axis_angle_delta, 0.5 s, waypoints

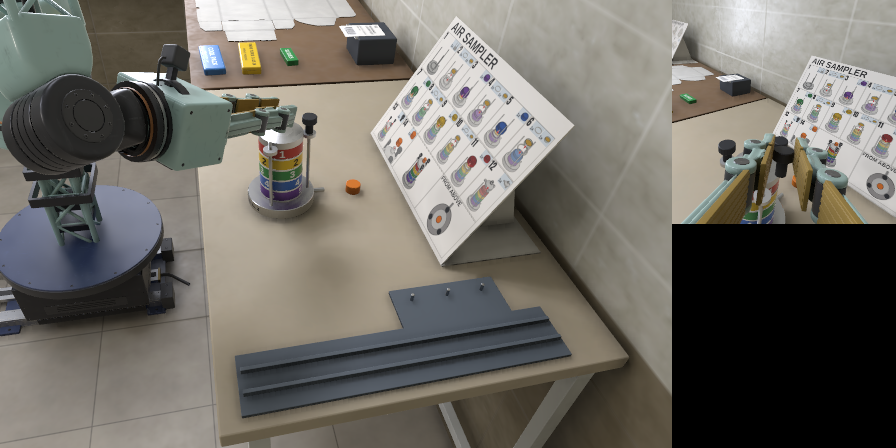R 529 -653 223, 71 61 -35, 65 -76 0, 24. Base. Camera 430 -1360 632, 22 72 -66, 97 -23 7

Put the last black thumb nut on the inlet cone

position: -1.5 0.9 -2.7; rotation: 0.63 -0.62 0.47 19.1; gripper: 1.4
base: 0.0 0.0 0.0
